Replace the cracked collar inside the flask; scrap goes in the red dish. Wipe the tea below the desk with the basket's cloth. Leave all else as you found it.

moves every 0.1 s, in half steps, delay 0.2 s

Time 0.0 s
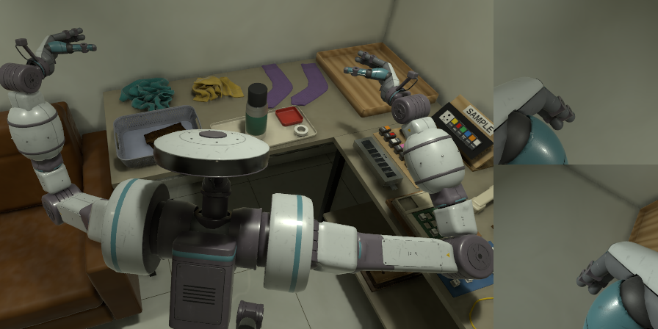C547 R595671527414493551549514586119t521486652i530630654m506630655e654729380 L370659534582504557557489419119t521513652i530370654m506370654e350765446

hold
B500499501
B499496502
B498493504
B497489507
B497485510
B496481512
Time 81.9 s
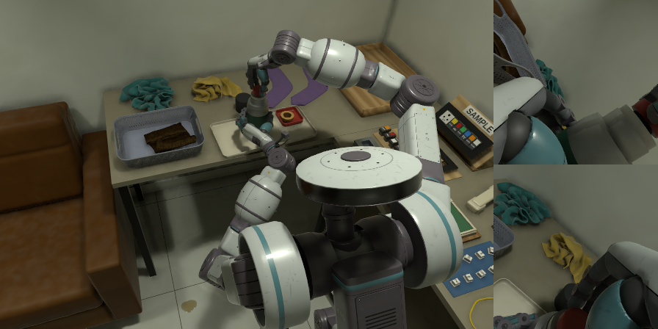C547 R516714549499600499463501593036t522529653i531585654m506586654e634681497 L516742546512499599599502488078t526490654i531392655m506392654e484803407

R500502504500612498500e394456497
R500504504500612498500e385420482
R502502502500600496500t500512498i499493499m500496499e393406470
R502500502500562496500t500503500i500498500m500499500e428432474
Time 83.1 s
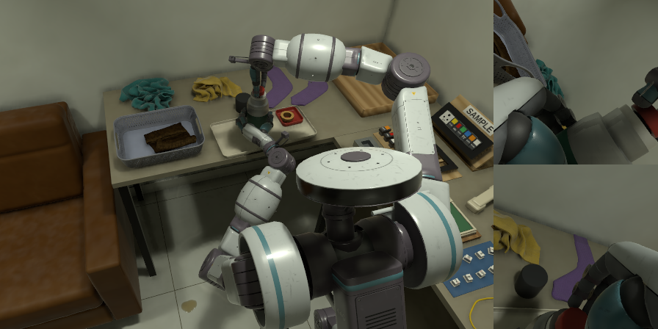C547 R516714549501600500484501599047t522523654i531591655m506591654e632665494 L516742545512499599599502488078t526490654i531392655m506392654e484803407

R498500500500408504500
R500502500498414504500e534550506
R500502502498416504500m500501500
R500500502500416504500
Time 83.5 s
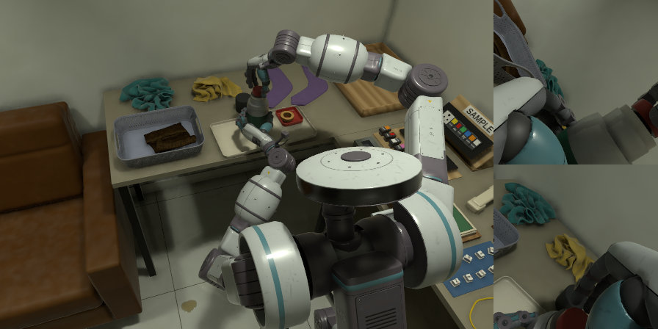C547 R516714548502600500426501568053t522521654i530595655m506594654e642675494 L516742545512499599599502488078t526490654i531392655m506392654e484804407

R498500502500414504500e476582520
R498500502500410502500e445608524
R500504504500408502500t500503500i500498500m500499500e411614527
R502506504498402502500t500506500i500495500m500495500e396578517
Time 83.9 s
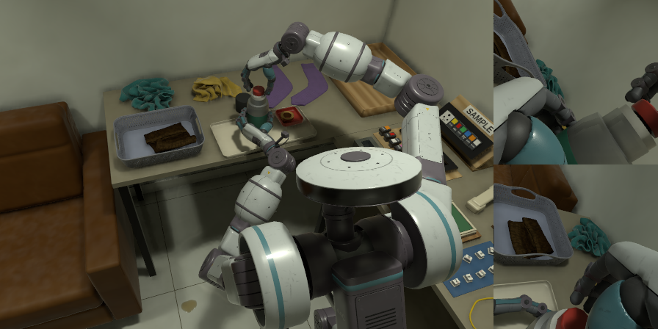C547 R516713548501600500401501512053t521521654i530595655m506595654e637690498 L516742545512499599599502488078t526490654i531392655m506392654e484803407

R502506502498400500500i500492500m500492500
R498502502500428500500t500505499i500495500m500496500
R496500502500468500500t500500499i500495500m500496500
R500500504t500503499i500499500m501500500
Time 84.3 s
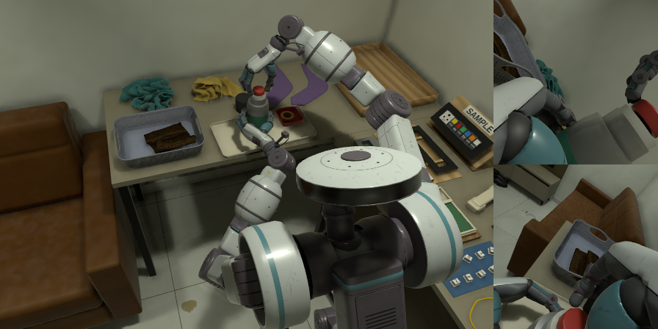C547 R517714548500600500411500454043t522526654i530588655m506589654e618700501 L516742545512499599599502488078t526490654i531392655m506392654e484803407

R500500504500502500500t500517497i500491498m500496499
R497502506500536500500t502533491i500481494m500491497
R495502506500578500500t504542485i500475491m500487495e591492496
R500502504500596502500t504539487i499477492m500488496e610472492
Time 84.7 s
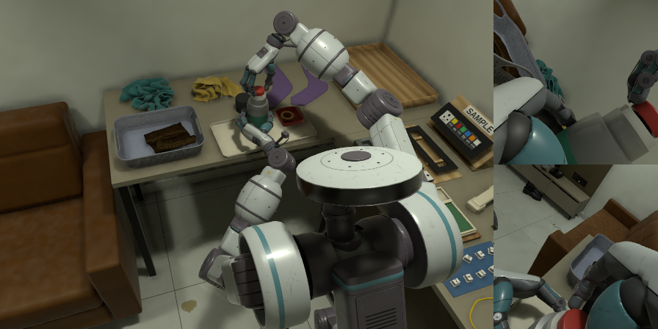C547 R517714548501600499410500457036t522529653i530584654m506586654e619700501 L515742545512499599599502488078t527490654i531392655m506392654e484803407

R500502502502592502500t503538488
R496500504502588502500t503534490i499479494m501489497
R495500506502586502500t502529491i499482495m501490497e552470487
R497502506502584502500t502524493i499486496m501493498
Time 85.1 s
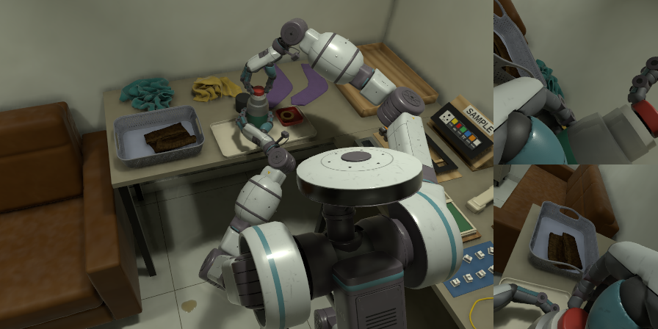C547 R517714548501600499401501515035t522530653i530584654m505586653e637694499 L516742545512499599599502488078t526490654i531392655m506392654e484804407

R499502506500584502500t501517496i499490498m500495499e519448490
R497502506500586502500t500515497i499491498
R499502506500586500500t500514497e480448496
R499502506500592500500t500515497
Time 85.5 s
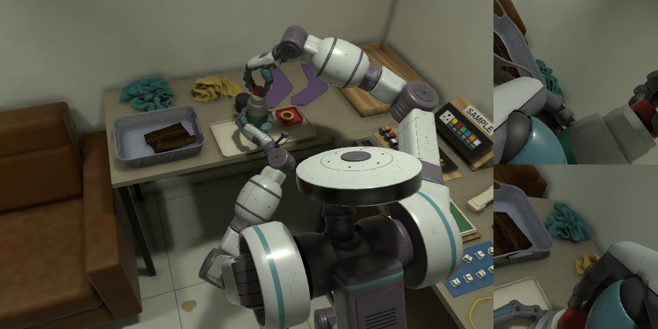C547 R516714548500600499434501575036t523529653i530585654m506586654e641685497 L516742545512499599599502488078t526490654i531392655m506392654e484804407

R499502506500598498500t500517496i499490497
R499502506500604498500e415460503
R501502506500610498500t500519495i500489497m501494498
R502502504500614498500t500520495i500488497e386444492
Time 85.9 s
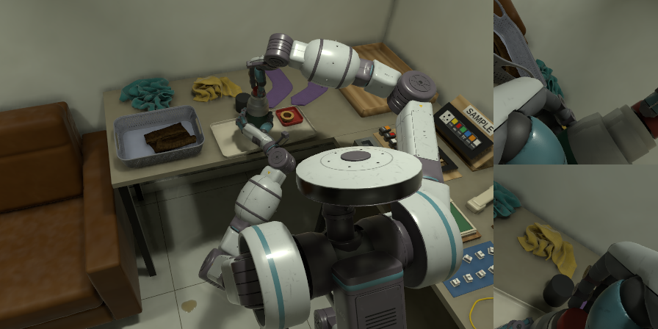C547 R516714549499600499489501599036t523529653i530585654m506586654e629677497 L516742545512499599599502488078t526490654i531392655m506392654e484803407

R502504502498612496500t500521495i499487497e380406473
R502502502500586496500t500510498i499494499m500497499e405410468
R502500502500542496500t500499500i499500500m499500500e448448478
R502500502500484498500i500501500
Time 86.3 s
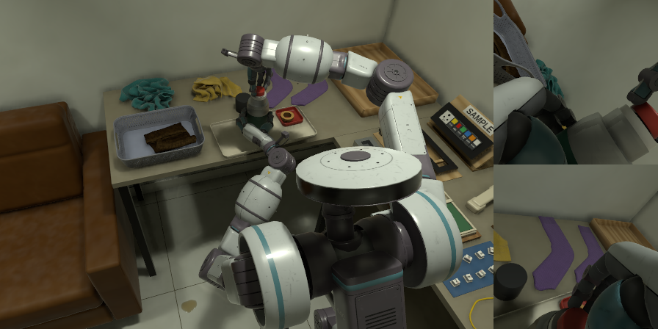C547 R516714550499600500568501574036t523529653i530585654m506586654e607662493 L516742545512499599599502488078t526490654i531392655m506392654e484804407

R500502502498428500500t500499500m500501500e574490500
R500502500498394502500i500501500
R498502498500384502500t499499500i500502500m500502500e622516503
R498504498500384502500t498496500i500505500m500506500
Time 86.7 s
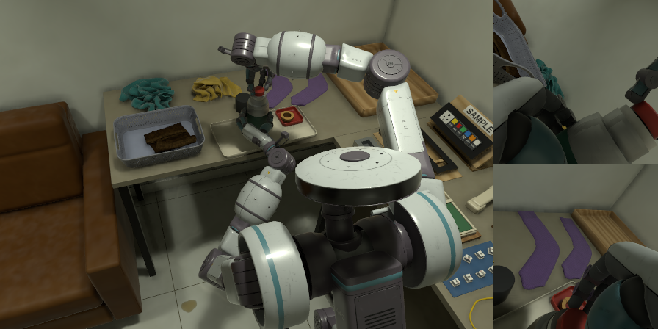C547 R516714550501600499536500593041t524526653i530587654m506587654e617659493 L516742545512499599599502488078t526490654i531392655m506392654e484803407

R498502500500388502500t498494500i500506500m500506500e606542501
R498502500500396504500t498496500i500505500m500505500
R498502500500404504500t499499500e566550503
R498502500500410504500
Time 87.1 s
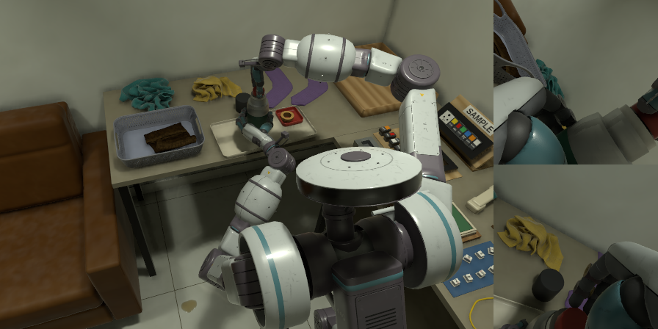C547 R516714549502600500468501595051t522521653i530592654m505593654e637666493 L516742545512499599599502488078t526490654i531392655m506392654e484804407

R498502500498414504500i500501500
R500502500498416504500
R500502502500416504500
R498502502500414504500e467592523
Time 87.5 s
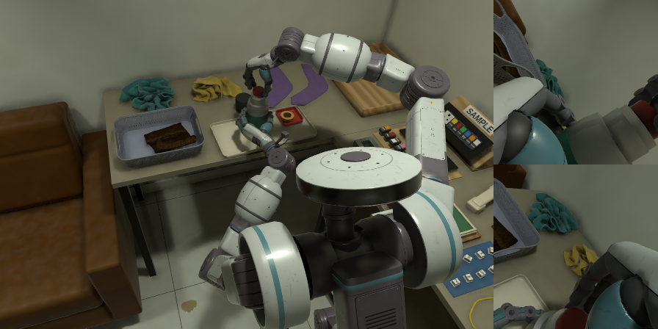C547 R516714548502600500414502551053t522521653i530594654m505595654e643677495 L516742545512499599599502488078t526490654i531392655m506392654e484804407

R498502502498412502500e437612525
R500506504498408502500t500503500i500498500m500498500e407608524
R500504504498402502500t500505500i500494500m500494500
R500506502498406502500t500505500i500491500m500491500
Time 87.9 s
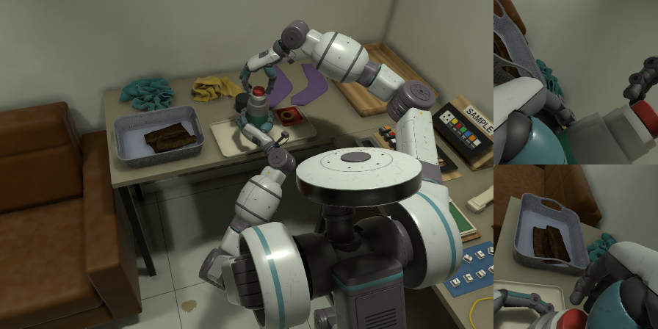C547 R517714548501600500400501498053t522521653i530594654m505595654e631697500 L516742545512499599599502488078t526490654i531392655m506392654e484803407

R498502502500442502500t500505500i500496500m500496500
R498502502500478500500t499499500i500496500m500496500
Rt500506499m501500500
Rt501521495i499489497m501495498
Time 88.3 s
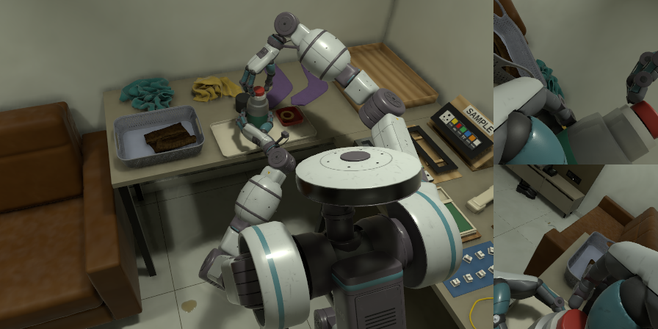C547 R517714548500600499414499449041t522525654i530587654m505587654e617699501 L516742545512499599599502488078t526490654i531392655m506392654e484803407

R498504504t503535490i499481494m500491497
Rt503536488i499479493m500489496
R498502504500526500500t503536489i500478494m500488497
R495502506500566500500t503534490i500479494e575502496
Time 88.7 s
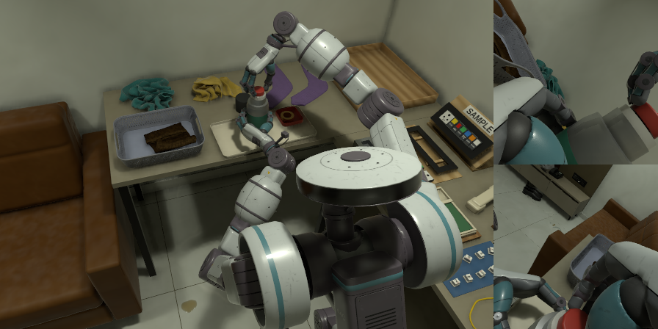C547 R517714548500600499414500448036t522529653i530584654m506586653e617699501 L516742545512499599599502488078t526490654i531392655m506392654e484803407

R498502504502592500500t502530492i500482495m501490497e599492493
R500504504502596502500t502526493i499485496m501492498e598482488 Lt498449488i499533496m500518497
R498504504502592502500t501521495i499489497m500494498
R497502506500588502500t500516497i499492498m500496499
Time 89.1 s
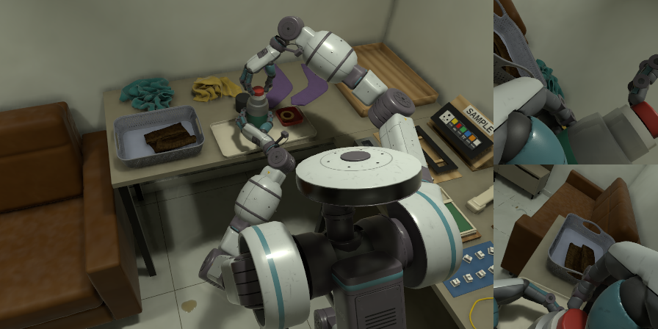C547 R517714548501600499400501494035t522528653i531583654m506585654e633697499 L516742545512499599599502488078t526490654i531392655m506392654e484803407

R497502506500586502500t500513497i499493498
R499502506502584502500t500512498i500494499e523448490
R499502506502584500500t500513498
R499502506500586500500t500516497i500491498m500495499e484450496
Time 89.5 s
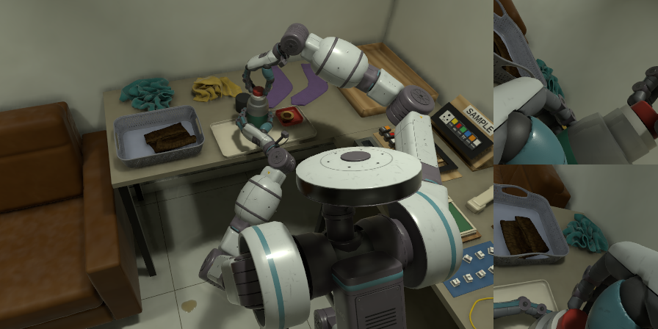C547 R516714548500600499417501555037t522528653i530584654m506585654e641690497 L516743545512499599599501488078t526490654i531392655m507392654e484803407

R499504506500592500500
R499504506500598498500e440454500
R500504504500604498500t500514497i499492498
R499504506500608498500e399466503
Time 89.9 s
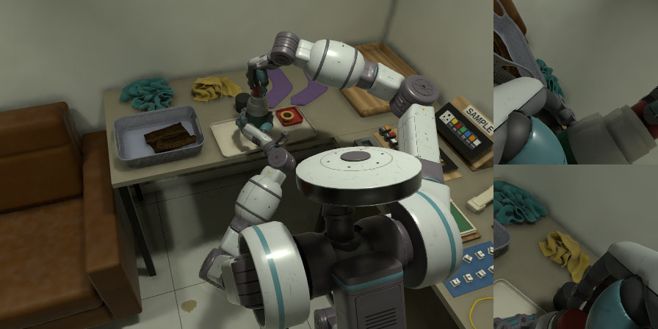C547 R516714549499600499467500594036t522528653i531584654m506586654e634680497 L516743545512499599599501488078t526490654i531392655m507392654e484803407

R502504504498612498500t500513497e392450494
R502504502498612498500i499493498e384416479
R502504502500592496500t500507499i500496499m500498499e400412471
R500502502500552496500t500501500i500499500m500499500e438442477
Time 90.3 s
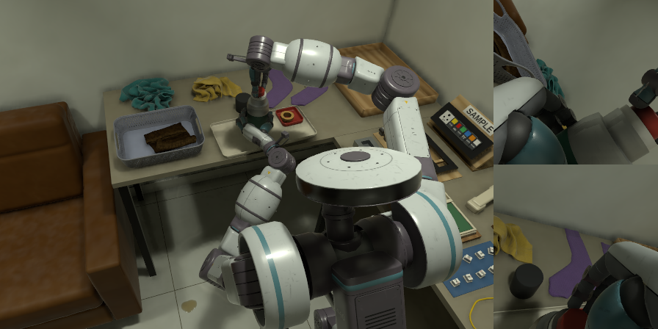C547 R516715550498600499545501589036t523528653i530584654m506585654e613669496 L516743545512499599599501488078t526490654i531392655m507392654e484804407

R500502502498498498500t500499500i500501500m500501500e494460485
R500502502498438500500e557474494
R498502500498400500500t499499500i500501500m500501500
R498502498498386502500i500501500m500502500
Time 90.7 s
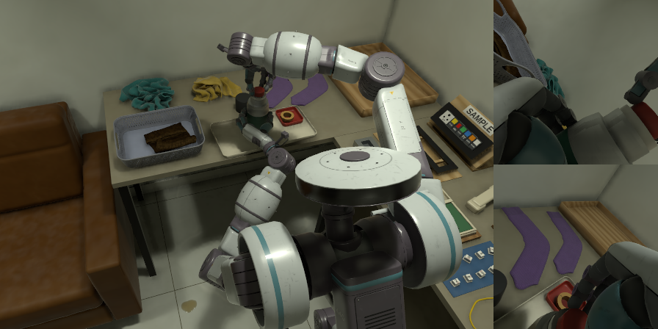C547 R516714550500600500564500577039t523526654i530586654m505586654e610659493 L516743545512499599599501488078t526490654i531392655m507392654e484804407

R498504500498384502500t499496500i500504500m500505500
R498504500500388504500t498494499i500508500m500507500e608544504
R498502500500394504500
R498500498500402504500t499499500
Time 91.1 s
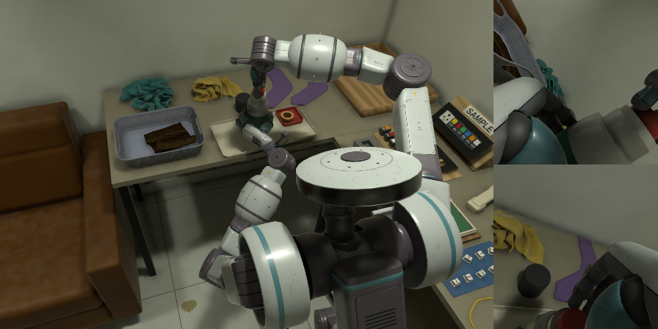C547 R516715549502600499480501598049t522522653i530591654m505592654e632665494 L516743545512499599599501488078t526490654i531392655m507392654e484803407

R498502500498410504500i499501500e550552503
R498502502498414504500
R498500502500416504500
R498502502500416504500
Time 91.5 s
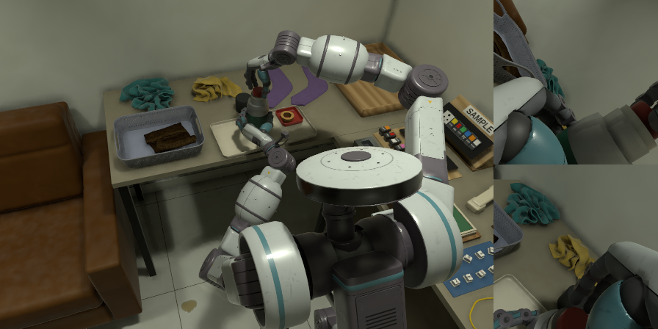C547 R516715548502600500424502565053t521521653i530595654m505594654e642675495 L516743545512499599599501488078t526490654i531392655m507392654e484804407

R500500502498416504500e470586521
R498502502498414502500e439608526
R498504502498410502500t500503500i500498500m500498500e409610524
R500506502498400502500t500506500i500495500m500495500e383588518
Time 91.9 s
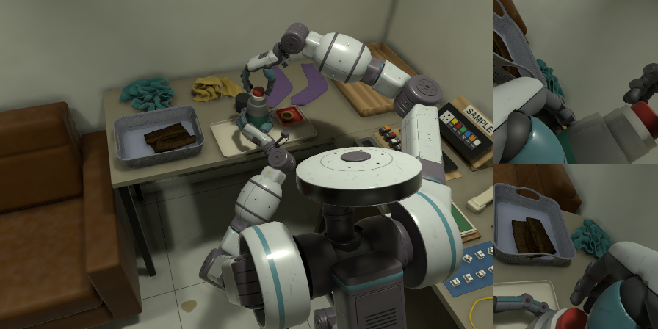C547 R517714548501600500401501510053t521521653i530595654m505594654e637692498 L516743545512499599599501488078t526490654i531392655m507392654e484803407

R500504502498400502500t500509500i500492500m500492500
R498504502498434500500t500511500i500490500m500490500
R496500502500474500500t500503499i500499500m501500500
Rt501518495i500492497m501497498
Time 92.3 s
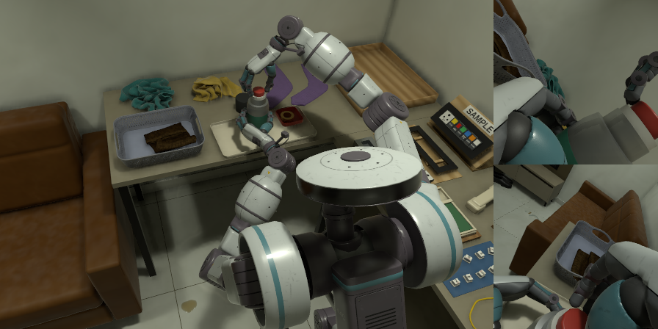C547 R517715548500600500412499453041t522526654i529588654m506588654e617702501 L516743545512499599599501488078t526490654i531392655m507392654e484804407

R498502504500506500500t502535488i500482494m501491496
R496502504498540500500t504545483i500474491m500486495e532522499
R494500503500578500500
R498500504502594502500t504545482i499472490m500483494
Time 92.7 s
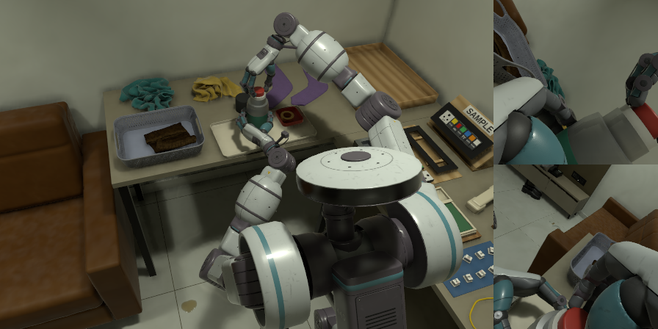C547 R517715548501600499409501459035t523530653i530585653m506587654e618704501 L515742545512499599599501488078t527490654i531392655m507392654e484804407

R498500504502594502500
R496500504500592502500
R495500506500592502500m501484495e539498494
R495500506500594502500e502528498
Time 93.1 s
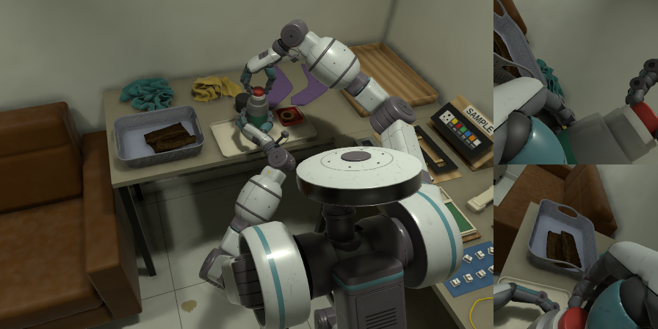C547 R517715548501600499402501517035t523530653i530585653m505586654e634706499 L516743546512499599599501488078t526490654i531392655m507392654e484803407

R497500506500598502500t504544483i499473491e480526502
R497500506502576500500
R498500504502536498500t503542484i500474492m501485495
hold
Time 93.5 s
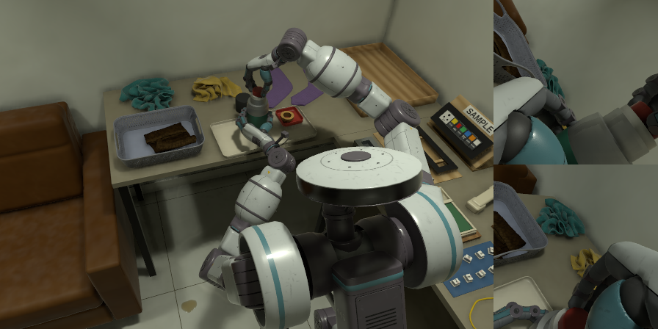C547 R516715549499600499435500576035t523530653i529585654m505586654e632709499 L516743546512499599599501488078t526490654i531392655m507392654e484803407

R502498504500500500500t503541485i500475492
Rt502539486i499477492m501486495
R500500504500512500500t502538487i499478493 Lt500449488
R500500504498530500500t502537487m501487495
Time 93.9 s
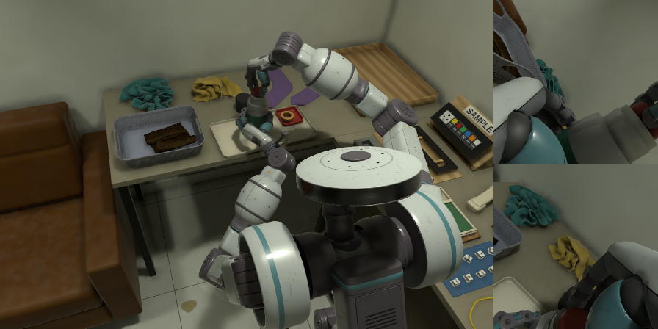C547 R516715549500600500442500581035t523530653i531584654m506586654e632709499 L516743546512499599599501488078t526490654i531392655m507392654e484803407

R500500504498540498500
R500500504500544498500
R500500504500546498500t502533489i498481494m500488496
R502500504500546500500t502526493i498485496m500490497
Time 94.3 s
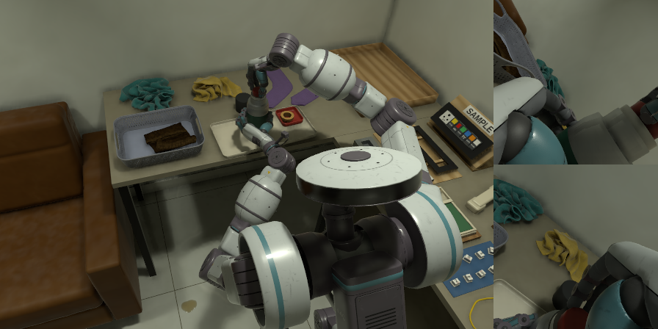C547 R516715549500600500464500593035t522530653i531584654m506587654e628707500 L516743546512499599599502488078t526490654i531392655m507392654e484803407

R501500506498546498500t503529491i499483495m500489496e468482503
R502500504498546498500t506534489i499481494m500487496
R502500504500540498500t509538487i499479493m500485495e468478503
R504500502500528498500t511540486i498478493m500484495e480476502
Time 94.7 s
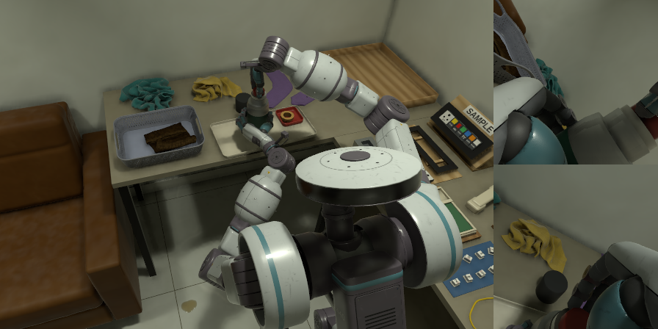C547 R516715549499600500492500600035t517530653i531583654m506588654e621704501 L516743546512499599599502488078t527490654i532392655m507392654e484803407

R504500502498520498500t513541485i498477492m500483494e488474501
R500502502500494500500t514541485m500482494e506508499 L500502502500500500500
Rt515541485 L500502502
hold
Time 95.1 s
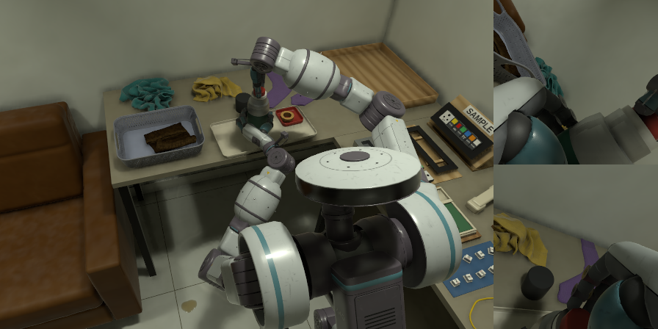C547 R516715549499600500509500600035t514530652i531582654m506588654e620702501 L516743546514499599599502487077t527490654i531392655m506392654e483803407

Rt514542485m501483494
hold
Rt515540486i499478493e502490500 Lt498450489i499532496
Re512468499
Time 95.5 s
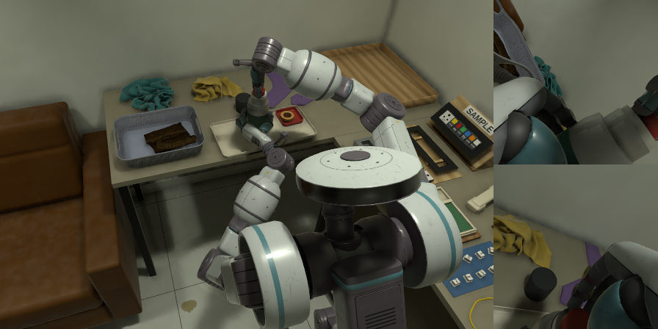C547 R515715550499600501503499600035t517530653i531583654m506588654e620703501 L516743546514499599599501486077t527490654i531392655m506392654e483803407

Rt515539486i498479493m500484494e518448498
Re519440496
Rt515538487i498480493m500485495e519440494
R500500500e513442493
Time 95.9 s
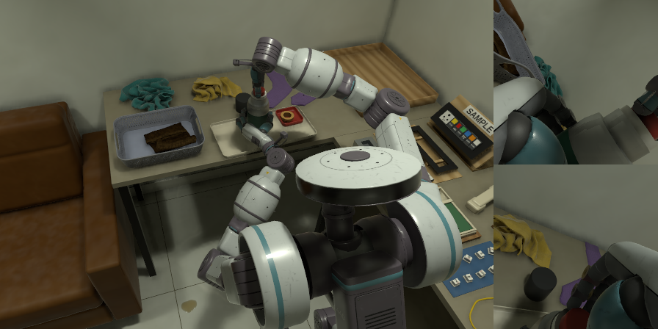C547 R515715550499600501503499600035t517530653i530583654m505588654e624694500 L516743546514499599599501486077t526490654i530392655m505392654e483803407

Re513442491
Re511442491 Le504500502
hold
hold
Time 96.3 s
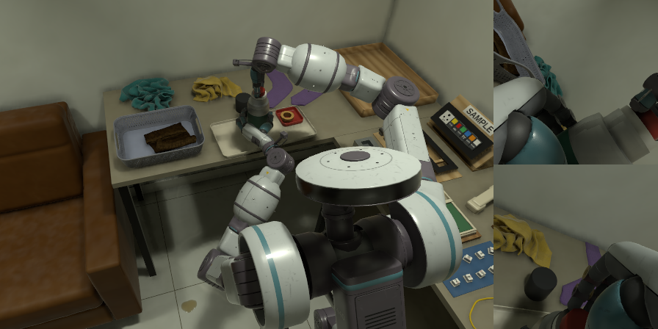C547 R515715550499600501503500600034t522531653i530583654m505587654e626682499 L516743546514499599599501486077t526490654i530392655m505392654e483803407

hold
R502500502t509531490i499482495m501487496
R502498502t504513497i499493498m500494498
Rt499500500i500501500m499500500
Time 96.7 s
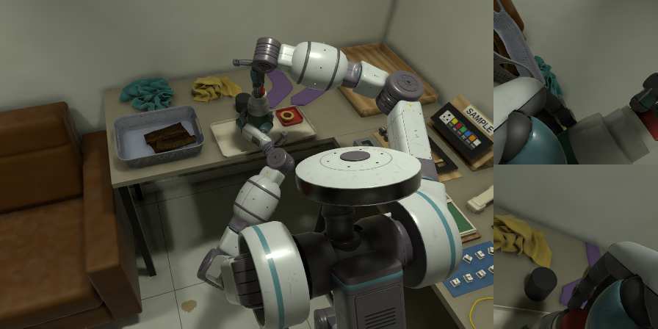C547 R516715550499600500503500600034t523531653i530583654m505587654e627681498 L516743546514499599599501486077t526490654i530392655m505392654e483803407

Rm500501500
Rt500500499i500501500
Rt501500500m500501500
Rt500499500i500502500m500502500 Lt498451489i499531496m501517497
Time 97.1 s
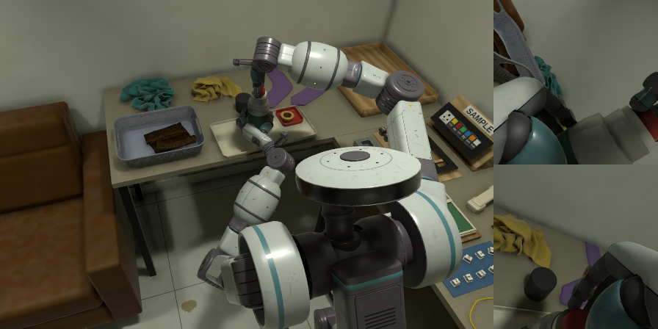C547 R516715550499600500503500600038t522529653i530585654m505589654e627681498 L516743546514499599599501486077t526490654i530392655m505392654e483803407

R500496502t500497500i500504500m500504500
R500476502500500502500t499492500i500509500m500506500e503482494
R501458506499500506500t499490500i499511500m501509500
R507452525500500514500t499490500i499512500m501510500
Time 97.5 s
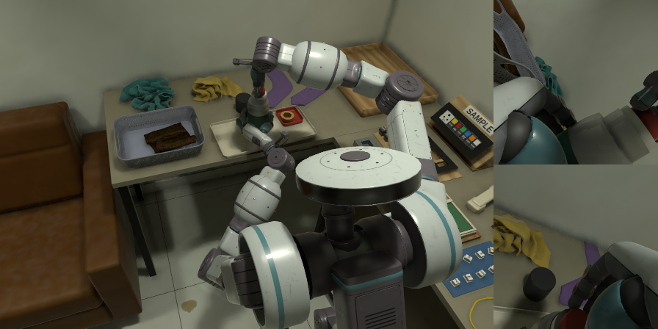C547 R516714550499600500504500600044t523526653i530588654m505592655e627679498 L516743546513499599599501487077t526490654i530392655m506392654e483803407

R513466550500498522500t500491500i500511500m501511500
R520486581499498530500t500491500i500511500m500511500
R521506601500496536500t500490500i500511500m500511500e544548503
R523526607500496538500t500489500i500511500m500510500e546556501
